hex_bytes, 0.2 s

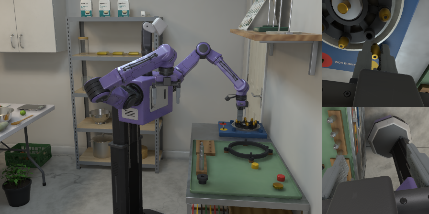R 24 346 1433, 0 100 0, -100 0 -9, 94. L 503 598 1997, 0 100 -1, -13 -1 -99, 15. Base. Camera 705, 0 25 97, 100 0 0

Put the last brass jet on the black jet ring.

8008008008008008000008287A780E7FA7F67DBFEE800800800
